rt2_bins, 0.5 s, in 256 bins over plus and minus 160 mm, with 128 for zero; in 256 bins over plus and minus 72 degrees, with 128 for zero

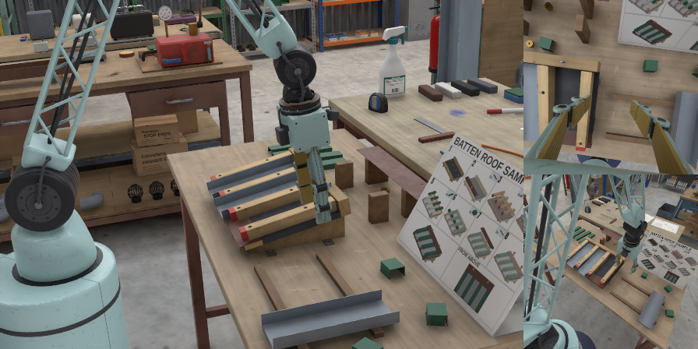R 400 -462 138, 10 -6 -99, -72 -69 -3, 99. Base. Camera -902 -1069 816, 80 46 -38, 47 -88 -6

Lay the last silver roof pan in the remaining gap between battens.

0 58 62 123 131 131 128 112 128 128 128
